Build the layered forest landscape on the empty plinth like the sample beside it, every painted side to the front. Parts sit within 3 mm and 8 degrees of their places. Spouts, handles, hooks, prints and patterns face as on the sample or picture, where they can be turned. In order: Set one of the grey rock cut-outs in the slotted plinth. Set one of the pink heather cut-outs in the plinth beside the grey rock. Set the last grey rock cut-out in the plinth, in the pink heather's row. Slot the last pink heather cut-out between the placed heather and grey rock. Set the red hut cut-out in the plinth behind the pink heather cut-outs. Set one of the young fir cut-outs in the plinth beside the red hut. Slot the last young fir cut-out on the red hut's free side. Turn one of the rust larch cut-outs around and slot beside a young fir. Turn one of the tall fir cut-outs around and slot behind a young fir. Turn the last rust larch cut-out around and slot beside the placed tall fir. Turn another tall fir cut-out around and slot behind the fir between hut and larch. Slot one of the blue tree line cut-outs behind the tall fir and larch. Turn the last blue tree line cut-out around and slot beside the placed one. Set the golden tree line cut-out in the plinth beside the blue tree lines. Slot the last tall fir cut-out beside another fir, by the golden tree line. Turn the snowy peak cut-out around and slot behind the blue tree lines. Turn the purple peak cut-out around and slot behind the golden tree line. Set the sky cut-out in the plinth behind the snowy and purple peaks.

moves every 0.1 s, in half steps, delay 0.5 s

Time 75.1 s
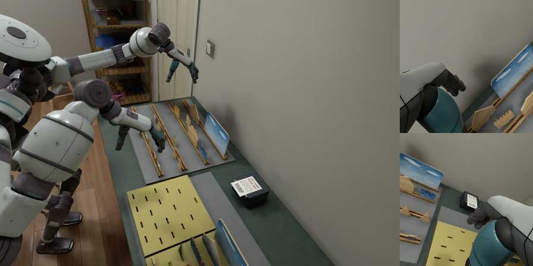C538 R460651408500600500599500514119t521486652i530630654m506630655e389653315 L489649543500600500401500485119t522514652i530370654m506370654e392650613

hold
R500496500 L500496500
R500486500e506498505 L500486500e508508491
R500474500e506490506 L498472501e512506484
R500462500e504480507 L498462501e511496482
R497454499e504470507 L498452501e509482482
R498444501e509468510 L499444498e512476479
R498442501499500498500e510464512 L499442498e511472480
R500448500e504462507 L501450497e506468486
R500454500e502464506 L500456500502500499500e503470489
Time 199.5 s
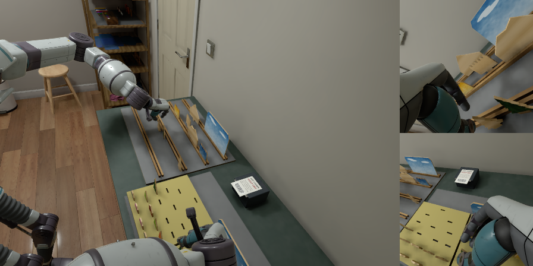C538 R508667333444576533578534553019t521538653i530578654m506578654e423579256 L461698521486591539422515439008t521462653i523421655m509446593e359622552

hold
hold
Lt500497500i500504500
Lt500496500i500505500
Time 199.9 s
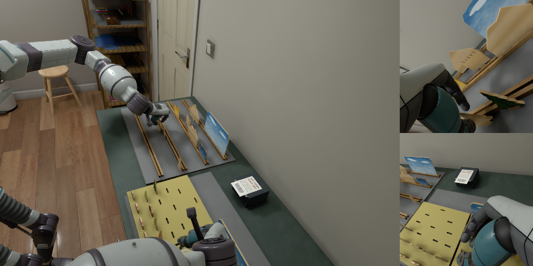C538 R508667333444576533578534553019t521538653i530578654m506578654e423579256 L461705521486591539422515439008t521462653i523421655m509446593e360624551

Lt500496500i500506500
Lt500496500i501506500
Lt500496500i501506500
Lt500496500i501506500
Lt500496500i501506500
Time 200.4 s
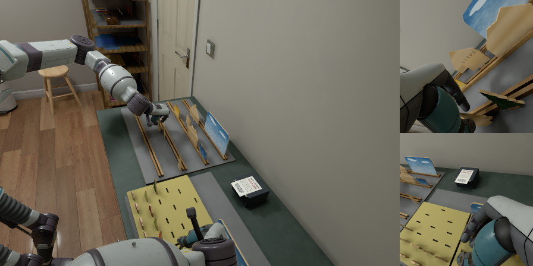C538 R508667333444576533578534553019t521538653i530578654m506578654e423579256 L461705521486591539422515439005t521460653i523423655m509446593e360624551

Lt500501500i500503500
Lt501497499i501505498m500500499
Lt501493497i501507497m500500497
Lt501489497i501508497m500501496
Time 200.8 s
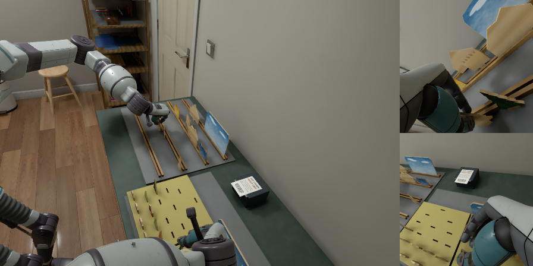C538 R508667333444576533578534553019t521538653i530578654m506578654e423579256 L461705521486591539422515439000t521456653i525431655m509446593e360624551

Li501508497m500500496
L500496500i501509497m500500496
L500490500t501492498m500500496e501490502
L499472498500502500500m500500496e499484503
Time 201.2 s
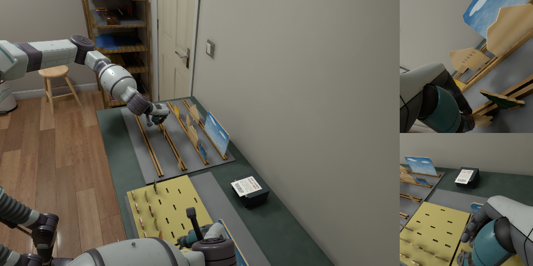C538 R508667333444576533578534553019t521538653i530578654m506578654e423579256 L461705521486591539422515439000t521455653i525434655m509446592e360624551

L501448496500504500500e492478507
L502426485498510501500m500500496e486474509
L503412470497522503500e482468510
L506410446495536506500m500500497e482466510
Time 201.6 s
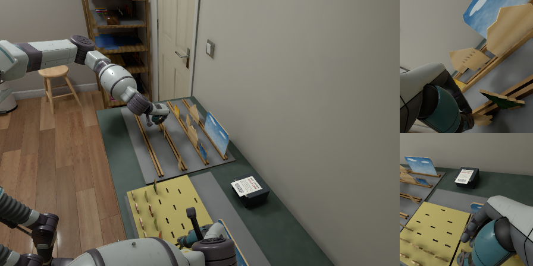C538 R508667333444576533577534553019t521538653i530578654m506578654e423579256 L461704521486591539422515439000t521454653i525433655m509446587e360624551

L508416424496552508500m500499498
L507438410497564509500
L509464403497572509500m500498498
L510484398497574509500
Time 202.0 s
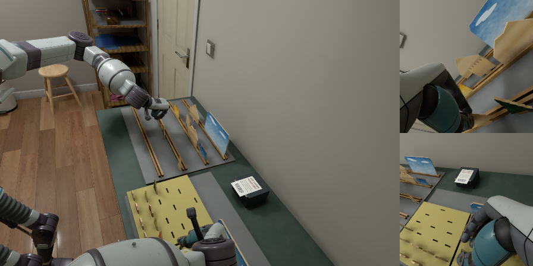C538 R508667333444576533577535553019t521538653i530578654m506578654e423579256 L462693519488591539419514443000t521454653i525433655m509446582e358620552

L512496398497574509500e501490502
L512500398498576507500
L512502398499576504500
L510504398499576504500
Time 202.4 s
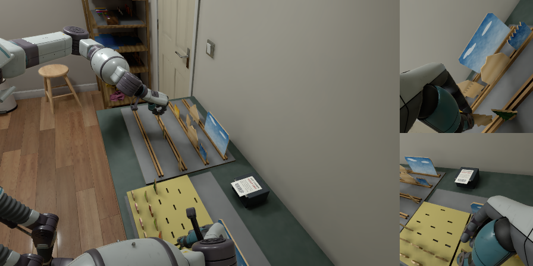C538 R508667333444576533577534553019t521538653i530578654m506578654e423579256 L463678503498592540403508477000t521454653i525433655m509445580e355614554

L510502398499578504500
L511502400499578503500e532492490
L513502400496578501500
L513502402496578501500
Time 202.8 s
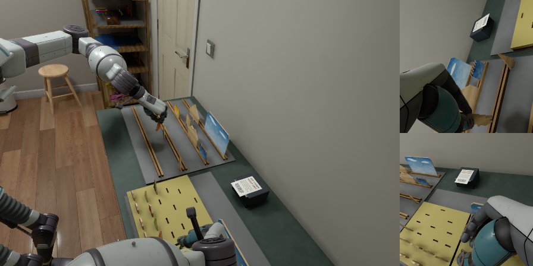C538 R508667333444576533577534553019t521538653i530578654m506578654e423579256 L466677483513592537404502528000t521454653i525433655m509444578e355613554

L512504404496578501500
L514502405496576501500
L515502407494576502500
L515502407494578502500
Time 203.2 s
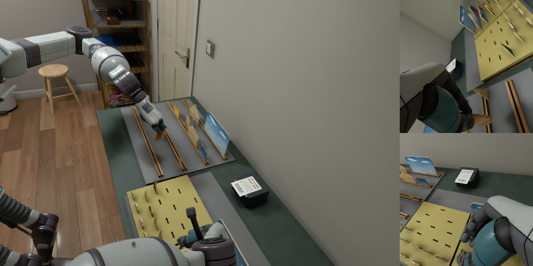C538 R508667333444576533577534553019t521538653i530578654m506578654e423579256 L469677462529592527432500573000t521454653i525433655m509444578e361613552

L516504405492580502500e594526445
L520502402490580503500e602534432
L519502400490582503500e610540417
L520504402491582505500e613544404
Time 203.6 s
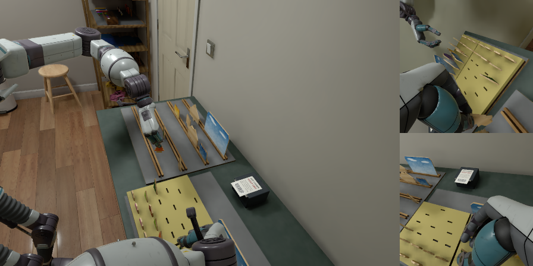C538 R508667333444576533577534553019t521538653i530578654m506578654e423578256 L472677442538592508479501598000t521454653i525433655m509444578e372612548

L519516406492578507500e613544391
L519532414494570506500e603542386
L516556432495554506500e579542398
L510574453497538505500e554542418
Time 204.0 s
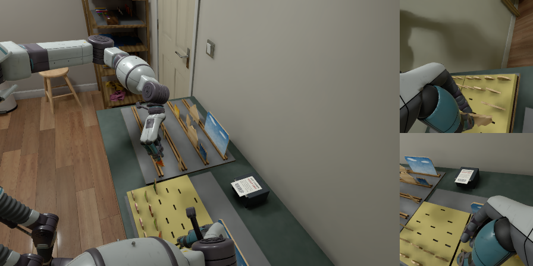C538 R508667333444576533577535553019t521538653i530578654m506578654e423579256 L475677422534592482533506594000t521454653i525433655m509444578e390617538

L503582476499520504500e528540449
L501568489500508500500e511530474
L500544500502502499500
L500520500
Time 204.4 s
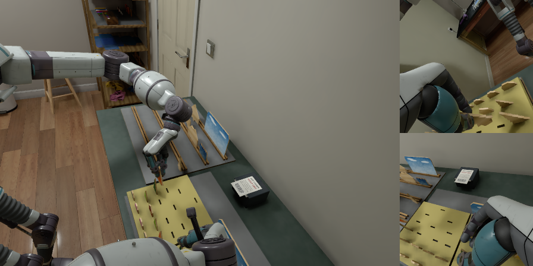C538 R508667333444576533577534553019t521538653i530578654m506578654e423579256 L478681403517591463576512564000t521454653i525433655m509444578e411625518

hold
hold
hold
hold
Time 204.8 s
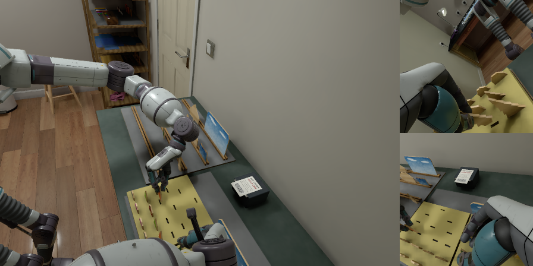C538 R508667333444576533577535553019t521538653i530578654m506578654e423579256 L478694398509591460583515554000t521454653i525433655m509444578e419633506

L498504501497498499500
L498510501495496497500
L498512501496496499500t502492497
L498510501
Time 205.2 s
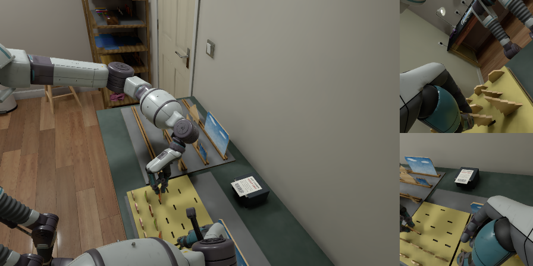C538 R508667333444576533578534553019t521538653i530578654m506578654e423579256 L478697398509591461583514553000t521454653i525433655m509444578e419634505

L500510500
L500514500
L500516500
L500518500
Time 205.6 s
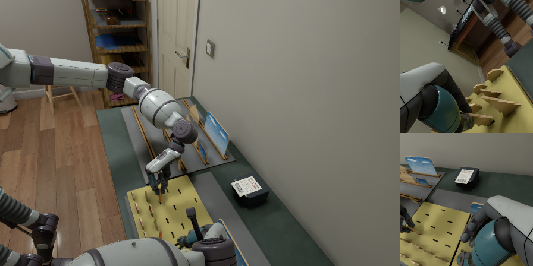C538 R508667333444576533578534553019t521538653i530578654m506578654e423579256 L478698398511591459583515555000t521454653i525433655m509444578e418635506

hold
L500506500
hold
hold
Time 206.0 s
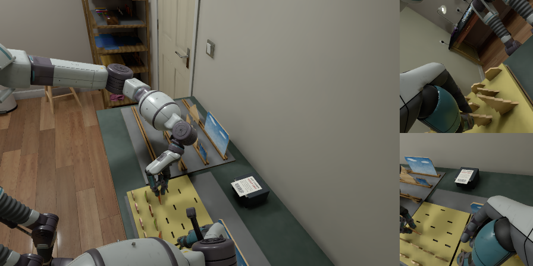C538 R508667333444576533578534553019t521538653i530578654m506578654e423579256 L478700398511590459582515555000t521454653i525433655m509444578e417637506

Lt501496499i501504499
Lt501500500i500501500
Lt500501500i500499500
Lt500501500
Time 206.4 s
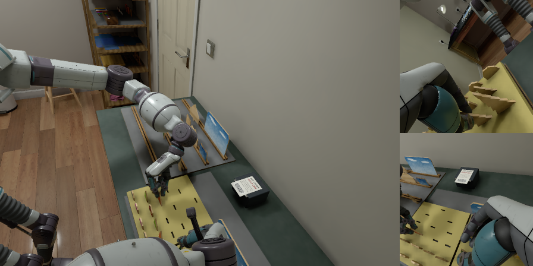C538 R508667333444576533578534553019t521538653i530578654m506578654e423579256 L478702398511590459582515555000t521454652i525433655m509444578e417638505

Lt500501500i500499500
hold
Lt500505500i499495499m500500501
Lt501508500i499490499m500501506
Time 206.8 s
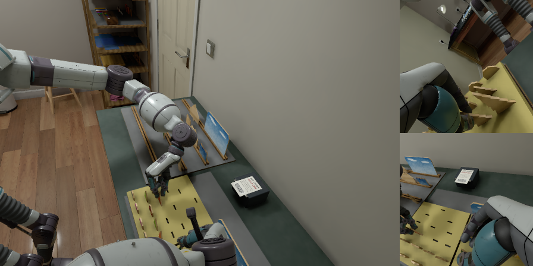C538 R508667333444576533578534553019t521538653i530578654m506578654e423579256 L478702398511590459582515555000t521455653i525432656m509444578e417638505

Lm500503506
Lm500501508
Lt500500501m500499505
Lm500499505
L500496500t500499500
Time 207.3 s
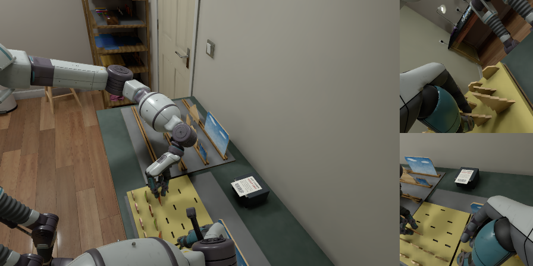C538 R508667333444576533577534553019t521538653i530578654m506578654e423579256 L478703398511590459582515555000t521457653i524431655m509444578e417638505

L500490500m500500503
L500472500m500500502
L500448500500498500500m500500502e502472512
L501432504500490500500m500500502e496462522
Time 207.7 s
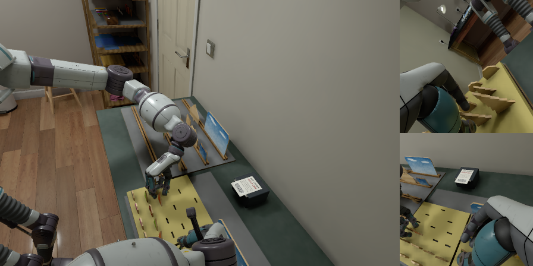C538 R508667333444576533578534553019t521538653i530578654m506578654e423579256 L478703398511590459582515555010t522463653i524421655m509445587e417638505

L502428512500480500500e484462536
L502444520500464500500e466472552
L505466530500448500500e450478568
L508486537500434500500e436482577
